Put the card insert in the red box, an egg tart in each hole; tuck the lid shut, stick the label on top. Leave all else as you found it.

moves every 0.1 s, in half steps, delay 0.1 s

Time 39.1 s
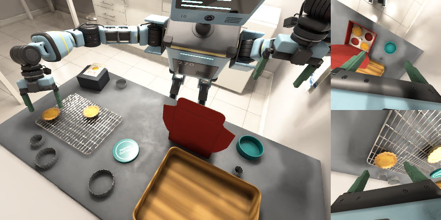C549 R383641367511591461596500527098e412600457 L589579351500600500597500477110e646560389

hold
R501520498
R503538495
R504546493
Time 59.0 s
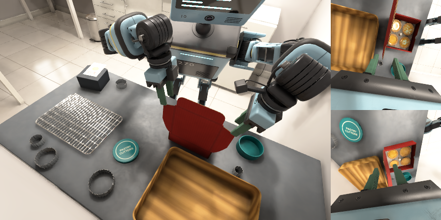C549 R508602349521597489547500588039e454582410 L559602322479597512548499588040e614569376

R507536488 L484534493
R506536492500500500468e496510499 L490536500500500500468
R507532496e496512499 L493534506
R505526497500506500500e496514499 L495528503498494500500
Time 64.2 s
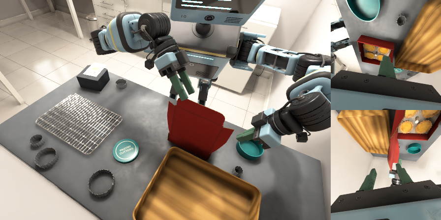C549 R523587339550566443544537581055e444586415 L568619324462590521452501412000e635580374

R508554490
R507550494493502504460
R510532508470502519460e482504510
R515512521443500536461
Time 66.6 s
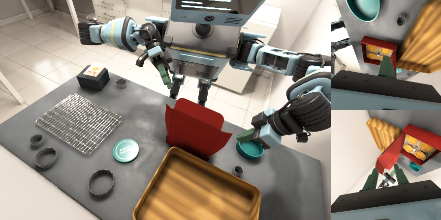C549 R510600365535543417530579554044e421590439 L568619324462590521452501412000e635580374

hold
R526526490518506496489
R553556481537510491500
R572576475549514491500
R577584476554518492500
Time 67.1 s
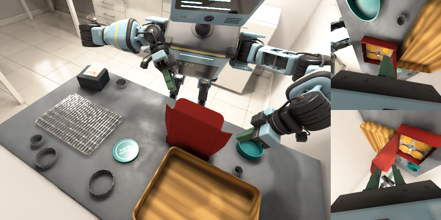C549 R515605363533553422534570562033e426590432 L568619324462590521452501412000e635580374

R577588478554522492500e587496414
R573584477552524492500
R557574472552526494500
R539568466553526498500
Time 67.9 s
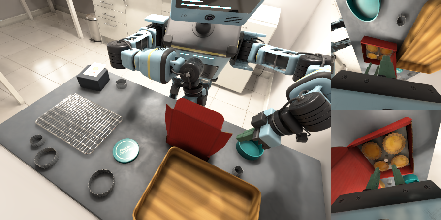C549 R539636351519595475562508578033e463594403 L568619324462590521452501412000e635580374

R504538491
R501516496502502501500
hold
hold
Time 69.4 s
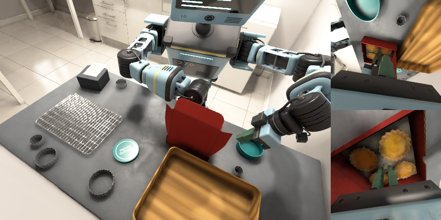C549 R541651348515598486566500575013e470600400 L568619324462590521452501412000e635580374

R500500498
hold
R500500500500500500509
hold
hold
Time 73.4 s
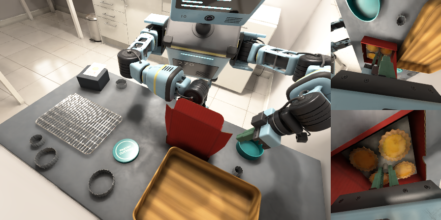C549 R541651348515598486566500575021e470600400 L568619324462590521452501412000e635580374

hold
R500482500
R500448502
R510434516493492496540
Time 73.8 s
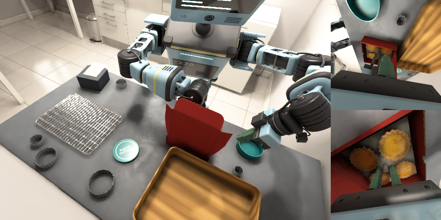C549 R541650348515598486566500575022e470600400 L568619324462590521452501412000e635580374

R525448546479478488540
R527462564470464484540e438494523
R516468570465456483540e429500529
R494460561470450484532e420502537
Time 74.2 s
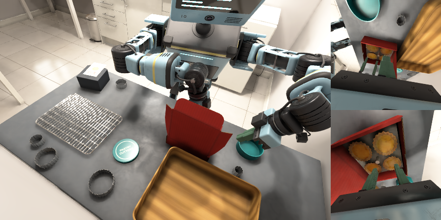C549 R545638356525594476554507584054e463596402 L568619324462590521452501412000e635580374

R461442546478444487500
R433426530485442489500
R418418517489442490500
R411418506491444488500
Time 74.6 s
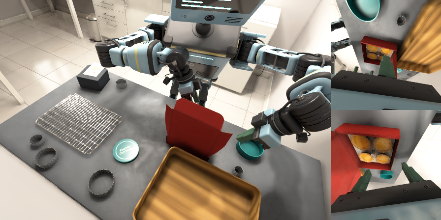C549 R538626366545585474519519596086e445597411 L568619324462590521452501412000e635580374

R407422497490444484500
R410434482485444481506
R418452466482446475500
R428478445479450470500e503534495
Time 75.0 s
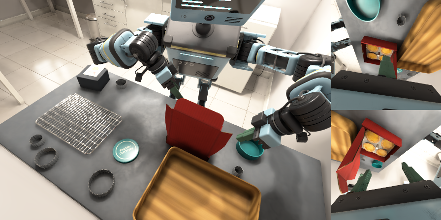C549 R518609365562577489481528594089e435601419 L568619324462590521452501412000e635580374

R438502426475456463500e518540481
R463518422476466467500
R496528431482478475500
R515524451489488486500
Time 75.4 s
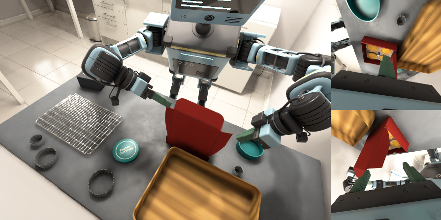C549 R505608351581558502463549579092e438609416 L568619324462590521452501412000e635580374

R515514478
R507504494
hold
R502500500500500500500
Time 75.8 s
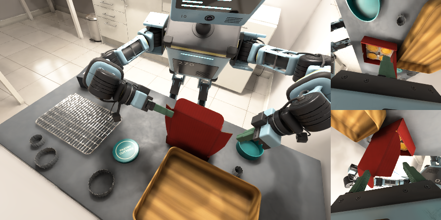C549 R508611345585553503462555574092e444611412 L568619324462590521452501412000e635580374

hold
R500500500
R501500498 L491500490
R507498494502500500500 L477498472500504500500
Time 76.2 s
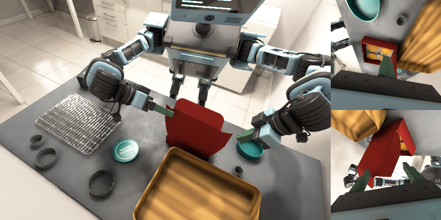C549 R508611345585553503462556574092e444611412 L568619324462590521452501412000e635580374

R516496490 L465498471
R523498484 L462500486500504500500
R532498488502500500500 L467500510
R540502497507500496500 L476500528
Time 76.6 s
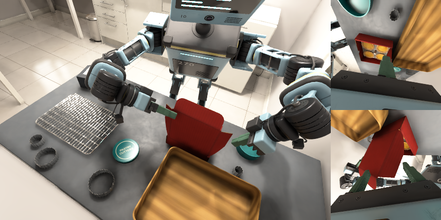C549 R511611343585553504462555575092e447610409 L562619319462590522450501413000e625581371

R545504506503500497500 L484502539
R544506512493502504500e495506503 L489506540
R541506515478502511500e483496508 L492510537
R537510516467500518500 L496514536
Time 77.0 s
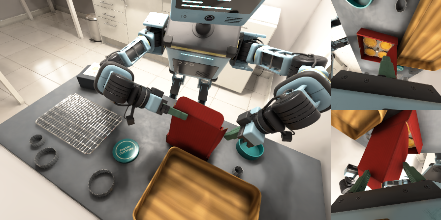C549 R520611344585553504462555575092e450612408 L558619326463590522450501413000e629580373

R535516519457500526500 L502518534
R529520526448500531500 L509524531
R524522533444500532500 L512528526
R520526534446500531500 L514532524
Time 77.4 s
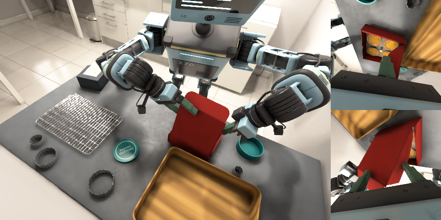C549 R527615348574566485451567556092e444611412 L558623334462590522450500413000e636580374

R520528532451500528500 L511532522
R517528529457500526500e479492517 L510532518499500502500
R513522522468500520500e486490511 L507526513497500503500
R509512512480500511500 L503516505
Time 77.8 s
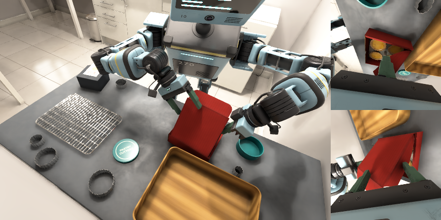C549 R531620355560569460437572529092e438610416 L561630338462590522450500413000e642583375

R503506505491500504500 L500506502
R500504502
hold
hold
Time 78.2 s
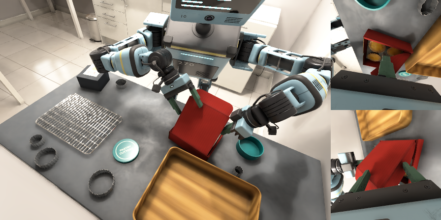C549 R532622357556568452433571522092e437609417 L561632339461590521450498413000e644584376

hold
R513512511488504511500 L506508499495506503500
R526524523474510520500 L510518500489512507500
R529530528467512524500 L513526501488512509500
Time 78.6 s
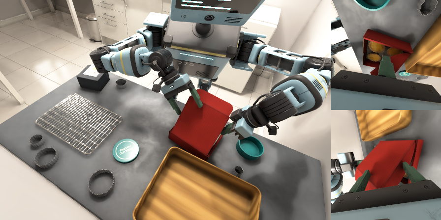C549 R532623358554568450432570521092e437609417 L562633339461590520449497414000e645584376

R524534525462510523500 L508528500488508509500
R519542520459504526500 L502534501486502509500e527508510
R512542518459500528500 L500532502486500509500e529512512
R504528516473498518500 L508518498491500506500e523510509
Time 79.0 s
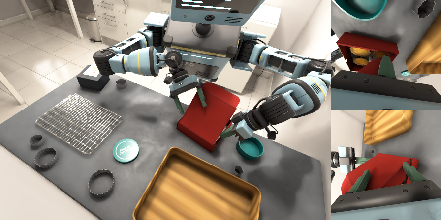C549 R537630363538559429421561508092e441610414 L564639339456589514444485418000e651587378

R491508512 L517502492497500503500
R480476511 L520476487
R478462513 L520462489
R486464509 L513466493
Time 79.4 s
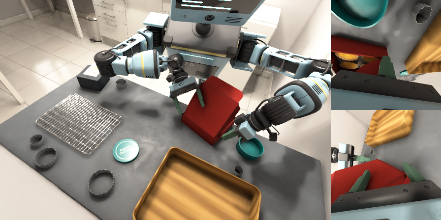C549 R536631367535553423417555500091e441611414 L566639338454588510445480419000e654588379

R493478504 L507480496
L501492498
hold
L500498500
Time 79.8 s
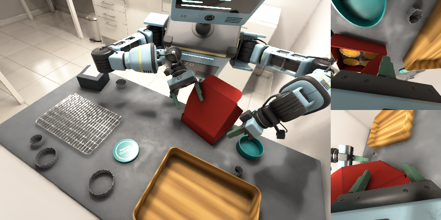C549 R534626368535553423416555500091e439608415 L568634337454588510445480419000e655587380

hold
R498500500 L504496501500498498500
R484494500502500500500 L524480507498492482500
R467486498507500494500 L547460516496486464500
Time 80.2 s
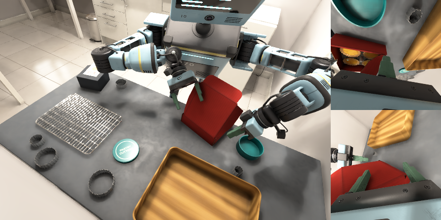C549 R534626368535553423417555500092e439608416 L569634337454588510445480419000e655586380

R454482494521496485500 L559446525493484450500e494462510
R450484495537494473500 L566444530492482446500e493480504
R449482493546494467500 L570448535489480445500e494474508
R450480495548494466500 L573452549487482445500e497462515
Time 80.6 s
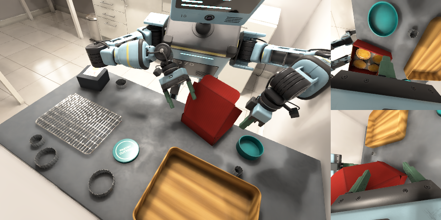C549 R525623367542560432423563508092e430606424 L580624342483599502450493414000e655579383

R450478497548496468500 L573458567487488445500e501454522
R452480497550496468500 L573472584489492445500
R452480497550494468500 L561492597493498454500
R452478499550494470500 L549512606500504463500
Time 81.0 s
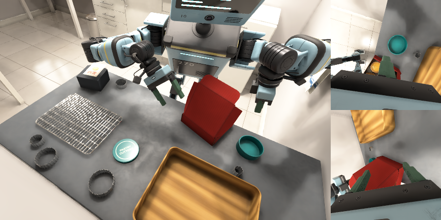C549 R514619365559568458439573531092e423607432 L596615356523597493458503409000e655571387

R457478500547496475500 L536530611504508472500
R463482498540496478500 L523540610508512482500e506494509
R477488499525496486500 L502550606513516493500e498496500
R492496500 L478556598516520507500e492502492
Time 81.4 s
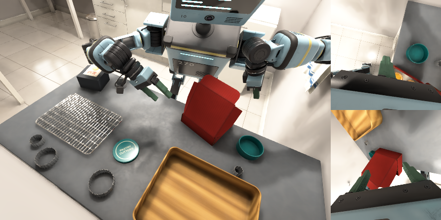C549 R504614365574566483451569554092e424609431 L604620379542590492455513412000e658569390

R498500500502500500500 L444558568518522527500e490518482
L417556540520524543500e491548469
L401550515518522549500e496558466
L402546500514520550500
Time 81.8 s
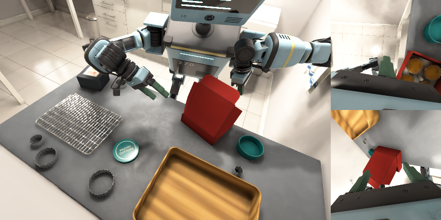C549 R503613365575564487452567557092e424609431 L593631393526596496439514422000e656573386

L421550496510516541500
L448556496507510529500
L470560497504504516500
L487558497
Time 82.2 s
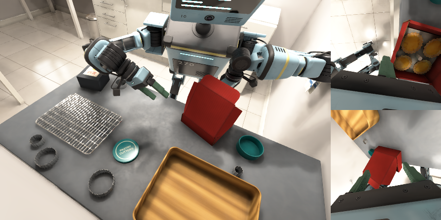C549 R503614365575565487452567557092e424609431 L577642393498600502429500430000e655583381

L494538499
L498516500
hold
L500500500500500502500
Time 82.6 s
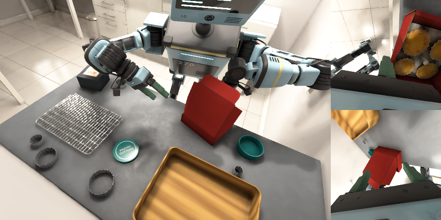C549 R503614365575565487452567557092e424609431 L575650393495600502429498430000e654588379

hold
hold
L495500495500502500500
L489500490
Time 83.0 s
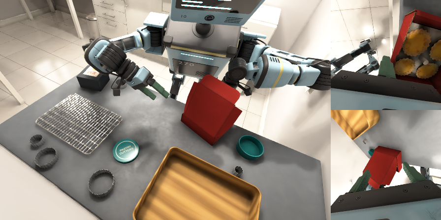C549 R503614365575565487452567557092e424609431 L575650393494600503429498430000e654588379

L487500489
L485500489
L483500490500496500500
L479500488500494500500
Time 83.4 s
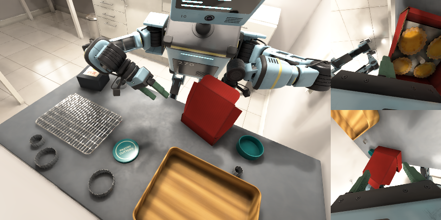C549 R503614365575565487452567557092e424609431 L572650390495600503428498431000e652588378

L474500487498492500500
L472500484498492500500e471490490
L469498481500490500500e471488490
L464498480500488500500
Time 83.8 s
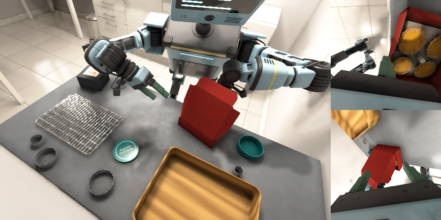C549 R503614365575565487452567557092e424609431 L567650388495600502432498427000e647587376

L464500478500488500500
L464500476500490500500
L463500474500490502500
L463500474500488502500
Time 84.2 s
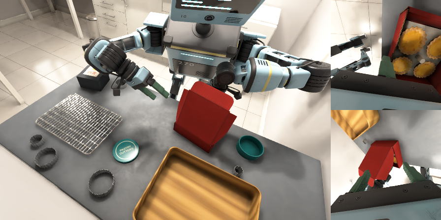C549 R503614365575565487452567557092e424609431 L560650383495600502438498421000e639586373

L465500473500488500500
L467500473500488500500
L470500476498490500500
L474500477498492500500
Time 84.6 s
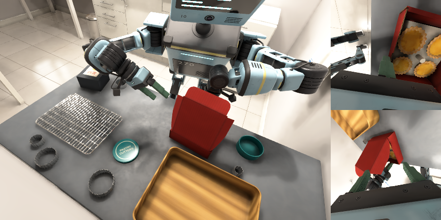C549 R503614365575565487452567557092e424609431 L552650377495600501446498416000e632587371

L479500480500492500500
L482500486500494500500
L491500496500496500500
L500500502
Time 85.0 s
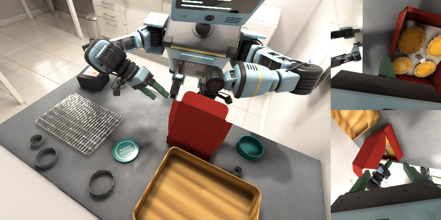C549 R503614365575565487452567557092e424609431 L547650373495600501450498413000e628587370

L504500507
L503500505
hold
hold
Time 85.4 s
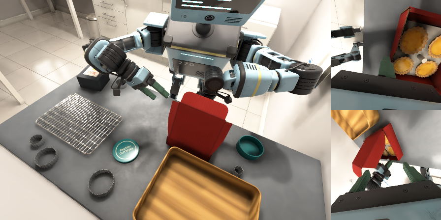C549 R503614365575565487452567557092e424609431 L547650374495600501451498413000e628587370

L503472503
L502446500499500502526
L494446475486500509500e513468511
L485462444473498517500e517476510
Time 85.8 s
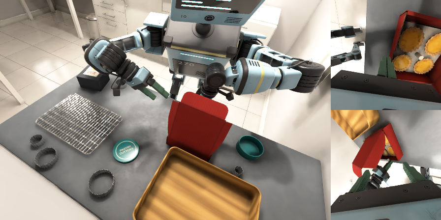C549 R503614365575565487452567557092e424609431 L548645374494600500451497413008e629584371

L479484417462496521500e520494506
L475502403458496524500e521508501
L478522421468498520500
L482534451482498512500
